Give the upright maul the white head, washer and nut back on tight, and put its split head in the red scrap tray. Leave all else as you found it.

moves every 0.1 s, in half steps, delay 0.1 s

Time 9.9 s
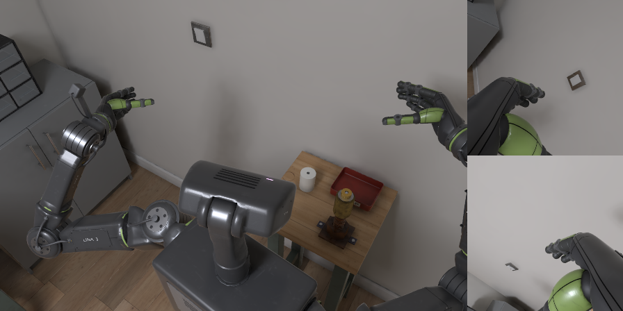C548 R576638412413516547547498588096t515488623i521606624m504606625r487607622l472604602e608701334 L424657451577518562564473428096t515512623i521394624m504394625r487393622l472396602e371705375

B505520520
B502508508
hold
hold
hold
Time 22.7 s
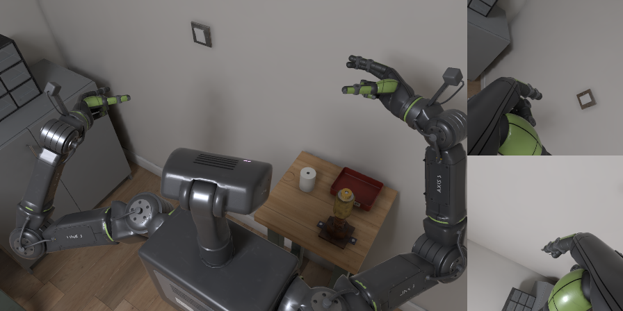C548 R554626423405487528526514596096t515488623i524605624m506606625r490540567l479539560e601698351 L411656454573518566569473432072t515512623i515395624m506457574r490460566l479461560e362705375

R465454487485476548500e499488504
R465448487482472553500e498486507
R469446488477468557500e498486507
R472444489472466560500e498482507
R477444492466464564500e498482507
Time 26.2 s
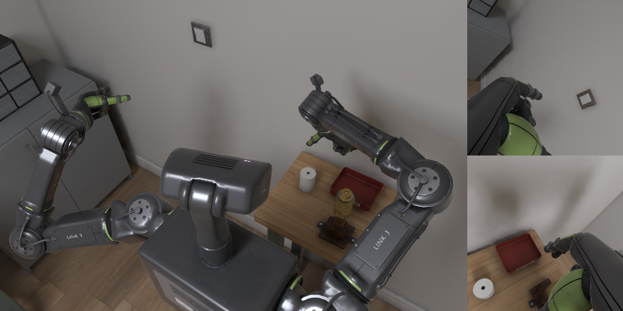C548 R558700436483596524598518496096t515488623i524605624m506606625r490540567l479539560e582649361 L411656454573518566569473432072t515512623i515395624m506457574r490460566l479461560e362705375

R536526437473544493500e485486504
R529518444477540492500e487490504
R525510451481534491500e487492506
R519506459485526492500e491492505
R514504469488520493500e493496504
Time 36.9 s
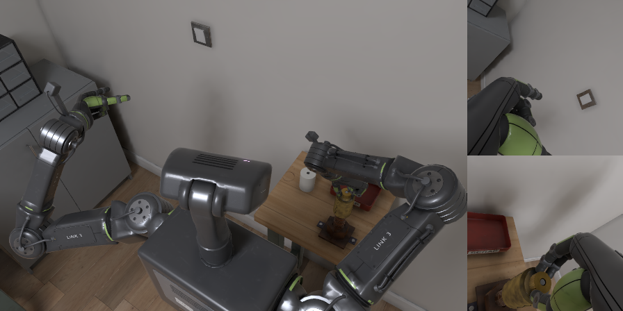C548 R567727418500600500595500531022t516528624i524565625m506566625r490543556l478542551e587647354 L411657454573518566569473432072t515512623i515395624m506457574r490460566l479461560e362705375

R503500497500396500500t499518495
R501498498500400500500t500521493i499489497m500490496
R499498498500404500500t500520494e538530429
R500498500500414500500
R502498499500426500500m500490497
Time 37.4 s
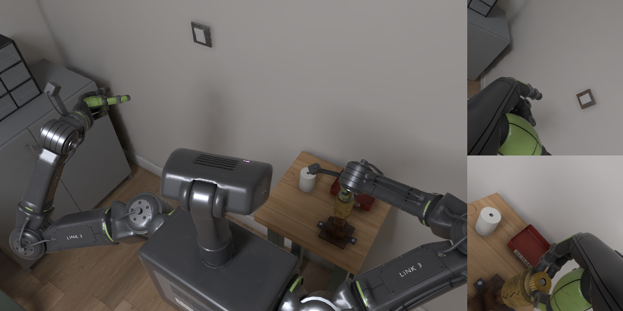C548 R567727417501600499529501596022t515528624i524565625m505565625r490543556l478542551e600654332 L411656454573518566568473432072t515512623i515395624m506457574r490460566l479461560e362705375

R502498501501432502500
R502498501502434501500t500519494i498491497m500491497e524554483
R504500499502432499500t499513497i498494499m501494498
R504500499500432500500t499514496
R502500499500428500500
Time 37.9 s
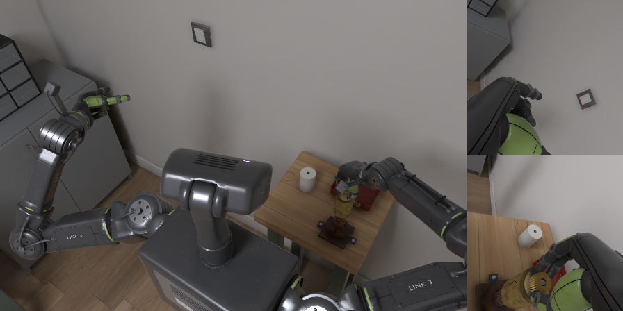C548 R568727417500600500463500593022t515528624i524565625m506565625r490543556l478542551e606665326 L411656454573518566568473432072t515512623i515395624m506457574r490460566l479461560e362705375

R502500499499418498500t499516496i499492498m500493498
R502500499499410498500t500519495i499491497m500492497
R500500500500404500500t500520494i499490497m500491497
R500500500500398500500e476520582
R502502499499396498500
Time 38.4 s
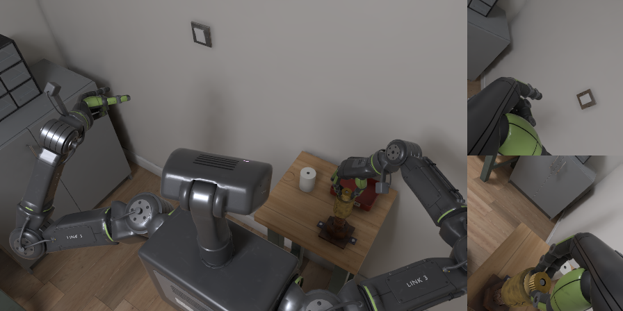C548 R568727417500600500408500539022t515528624i524565625m506566625r490543556l478542551e606677338 L411656454573518566569473432072t515512623i515395624m506457574r490460566l479461560e362705375

R499502498499394498500e456504594
R499500498499394498500
R502502499499394498500
R502502499499396496500e444490572
R501500498499408496500t500513496i498494498m500494497e449464552
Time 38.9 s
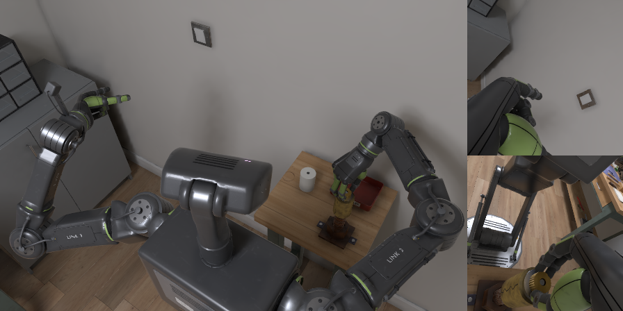C548 R568727417498600500417499444022t515528624i525564625m507566625r490543556l478542551e594680361 L411657454573518566569473432072t515512623i515395624m506457574r490460566l479461560e362705375

R501500498499444496500t500503500i500498500m500498500
R503500497501476496500t500498500i500502500m500502500
R503502497501492498500t500497500i500504500m500504500
Rt499494500i500507500m500507500r500499501l500500501
Rt499494500i499507500r500498504l500498504
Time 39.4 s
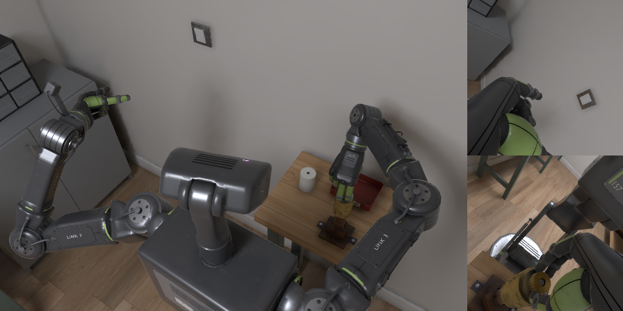C548 R568727417499600500451500413026t516526625i525567626m507567625r490543556l478542551e587675369 L411656454573518566569473432072t515512623i515395624m506457574r490460566l479461560e362705375

Rt500496500i499504500m500503500l500499503
R501496498t500499500r500498506l501498505
Rr500500504l501500503
Rr500500504l500500503
Rr500500503l500500502
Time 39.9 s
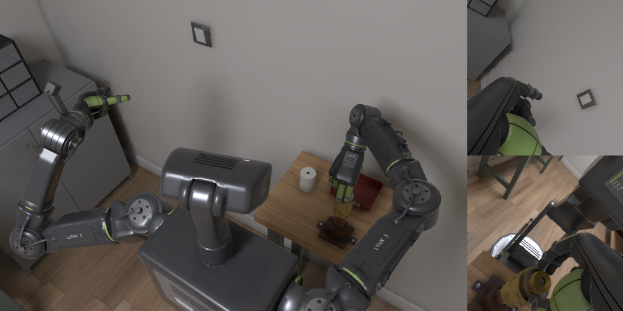C548 R568727417500600500451500413037t515521625i524573626m507572625r490541562l478540556e587675369 L411657454573518566569473432072t515512623i515395624m506457574r490460566l479461560e362705375

Rr500500502
Rr500500502l501500501
Rl501500501
Rr500499501
hold
Rl500499501
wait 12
R501498498500508500500
R501500496500548500500e519496480
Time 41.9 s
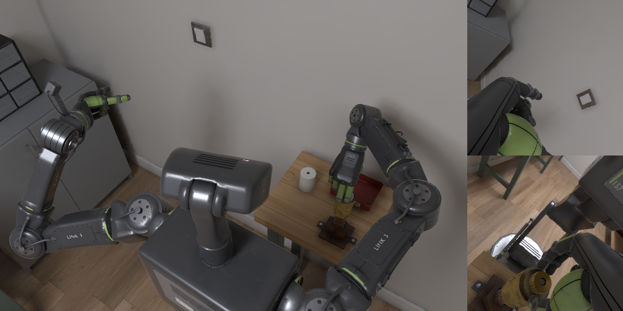C548 R568727417500600500451500413037t515521625i524573626m507572625r490540566l479539560e588675369 L411656454573518566569473432072t515512623i515395624m506457574r490460566l479461560e362705375

R501500496502590499500
R503498495502610499500e555498426
R503496495501614502500
R501496496501614502500e550490408
R499496498502616501500
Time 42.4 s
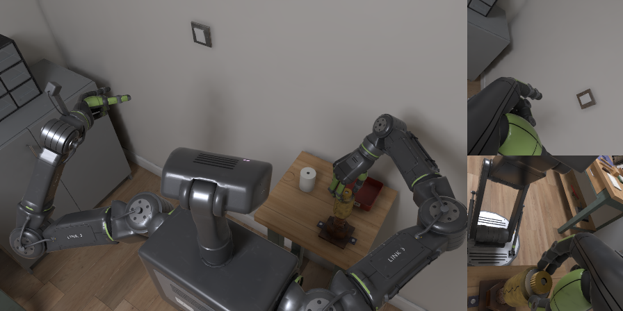C548 R568727417501600500404501472037t515521625i524573626m507572625r490540566l479539560e598675354 L411656454573518566568473432072t515512623i515395624m506457574r490460566l479461560e362705375

R499496498502614501500e534474401
R499498498502612501500
R499498498502598501500e507456431
R499496498502584501500
R499496498502576501500e483434470
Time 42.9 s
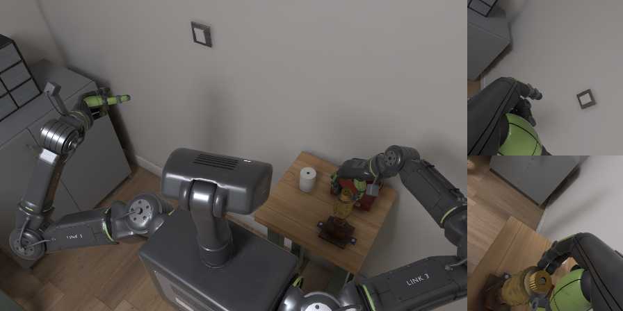C548 R568727417501600499427501569037t515521625i524573626m507572625r490540566l479539560e605667331 L411656454573518566569473432072t515512623i515395624m506457574r490460566l479461560e362705375

R498498499502568501500
R500498500501560502500
R500498500501556502500
R499500498500556500500e472456512
R499500498500560500500e495496512
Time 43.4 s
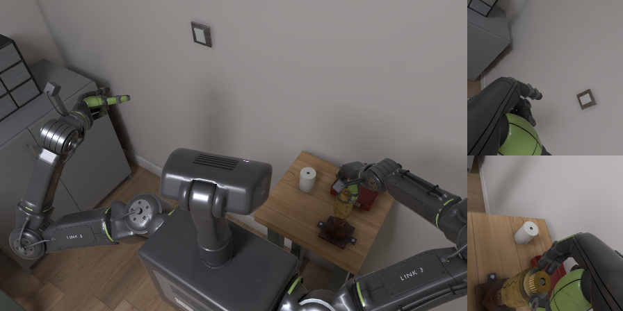C548 R568727417500600500482500598037t515521625i524573626m507572625r490540566l479539560e598648328 L411656454573518566569473432072t515512623i515395624m506457574r490460566l479461560e362705375

R502500501501564502500e509522518
R504498501501568502500e512534528
R504498501500580500500e501528548
R502500501500598500500
R501500502500610500500
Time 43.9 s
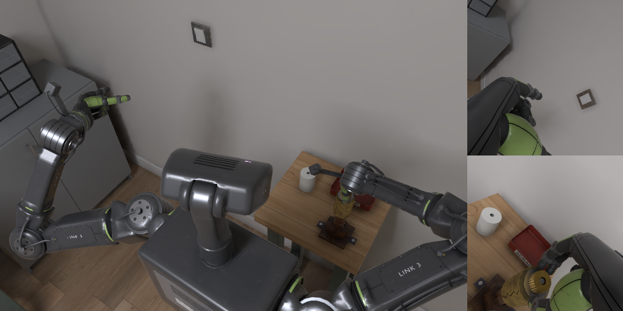C548 R568727417500600499544500590037t515521625i524573626m507572625r490540566l479539560e598652335 L411656454573518566569473432072t515512623i515395624m506457574r490460566l479461560e362705375

R501498502500614500500e439476597
R500500500500614500500
R501500498500614500500e440498582
R501500498499614502500
R501500498499614502500t500502500i500498500m500499500
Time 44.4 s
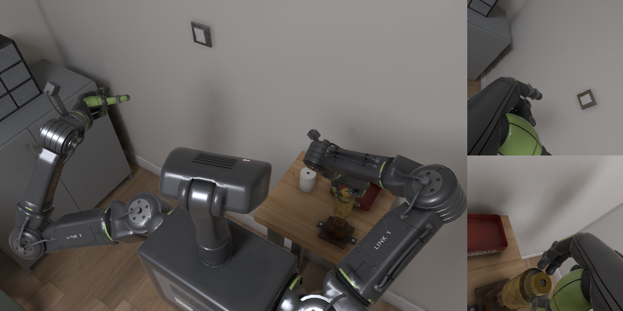C548 R568727417500600500600500505037t515521625i524573626m507572625r490540566l479539560e584649359 L411657454573518566569473432072t515512623i515395624m506457574r490460566l479461560e362705375

R499500498500582500500t500511500i500488500m500489500
R501498498499536498500t500506499i500497499m500497499
R501498498t500505500i500495500m500495500
Rt501505499i500497499m500498499
Rt501512497i499492499m499493498r500501498l500501498
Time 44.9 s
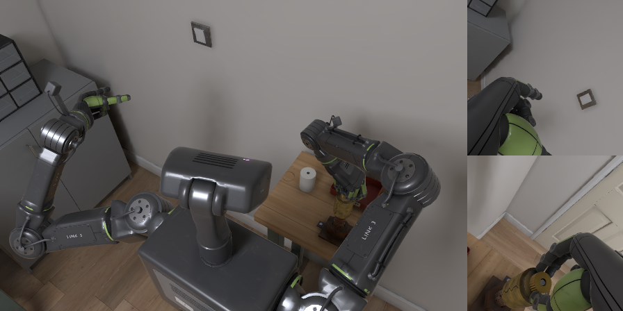C548 R568727417500600500585500448026t515526624i524567625m507568625r490540566l479539560e578653368 L411657454573518566569473432072t515512623i515395624m506457574r490460566l479461560e362704375

Rt502520494i499490497m499491496r500500497l501500497
R501498498501470502500t502521493i498490497m499490496l501501497e502486487
R501498498501424502500i498490497r500500497l501501497
R501498498500396500500m500491497r500500497
R501498498500388500500i499489497l500500498e544484435
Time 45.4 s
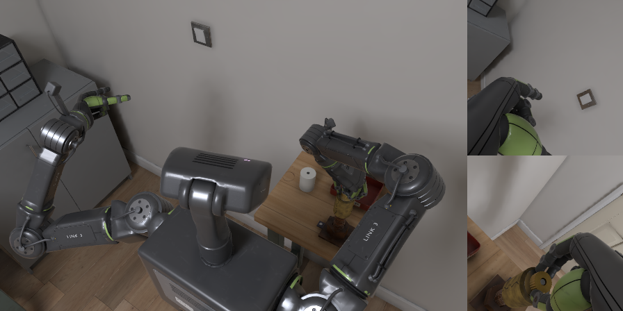C548 R568727417500600500598500483022t516529624i523565625m505565625r490540562l479540556e583650361 L411657454573518566568473432072t515512623i515395624m506457574r490460566l479461560e362705375

R501498498500386500500t500519494r500500497l500500498
R501498498500388500500e558506414
R501498498500388500500r500501497l500501498
R501498498500388500500e558528406
R501498498500398500500e541524419
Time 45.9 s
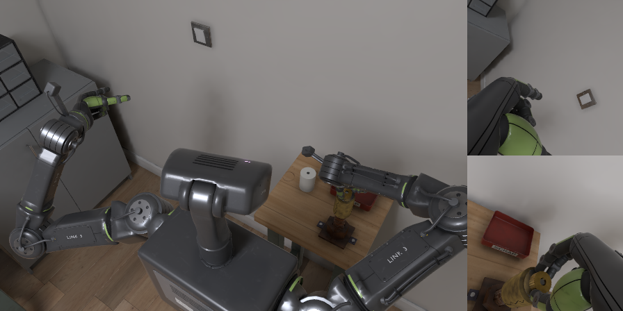C548 R568727417500600499570500572021t516528624i524565625m506565625r490540559l479540553e595651343 L411656454573518566568473432072t515512623i515395624m506457574r490460566l479461560e362705375

R502498499502414501500t499519494r500501498l500501498e526516438
R502498499501424502500
R502498499500428500500
R502498501500432500500r499502499e521542479
R504496499500434500500e526568488
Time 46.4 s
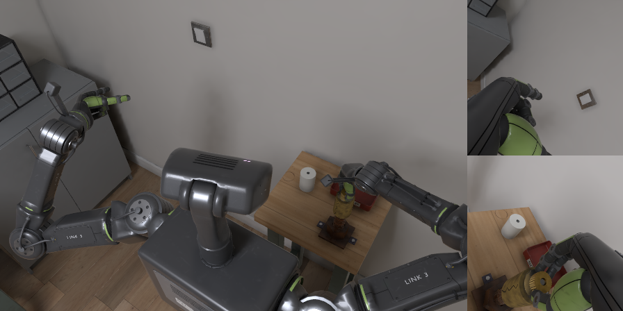C548 R567727417501600500494500600021t515529624i524565625m506565625r490542556l478542551e603657328 L411656454573518566569473432072t515512623i515395624m506457574r490460566l479461560e362705375

R504498499500432500500e527584499
R504498499500428500500
R502498499500422500500
R500498500500414500500
R501498498500400500500
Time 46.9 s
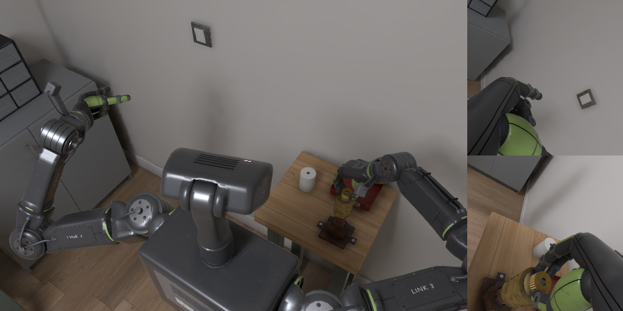C548 R568727417500600500433500575021t515529624i524565625m506565625r490543556l478542551e607674329 L411656454573518566569473432072t515512623i515395624m506457574r490460566l479461560e362705375

R501498498499390498500
R500498500499386498500e465510594
R499498498500384500500
R501498498499386498500
R499498498499386498500e442496588
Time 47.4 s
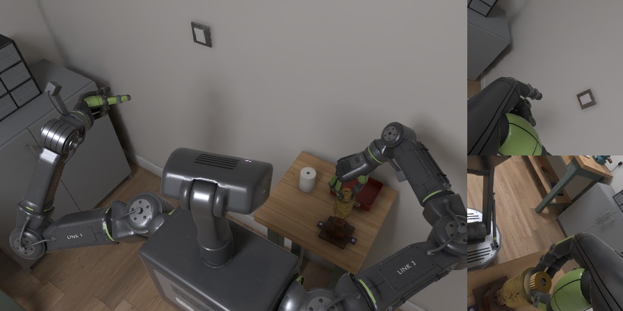C548 R568727417499600500402499482021t515529624i524565625m506565625r490543556l478542551e600681352 L411657454573518566569473432072t515512623i515395624m506457574r490460566l479461560e362705375

R499498498501386498500e441472576
R501498496501404498500t500512497i499493498m500495498e449452554
R501498496499448496500t500502500i500499500m500499500
Rt500498500i500502500m500502500
Rt500497500i500504500m500504500
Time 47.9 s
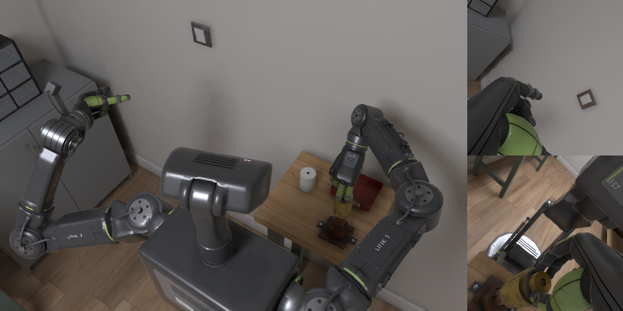C548 R567727417499600500450499413023t515527624i524565625m506565625r490543556l478542551e588675368 L411657454573518566569473432072t515512623i515395624m506457574r490460566l479461560e362705375

Rt499495500i500507500m500507500r500499501l500499501
Rt499495500r500499502
R501498498t499496500i499504500m500503500r500498506l500499504
Rt500498500i499501500r500499504l501497505
R501498498500518500500r500498504l501498506
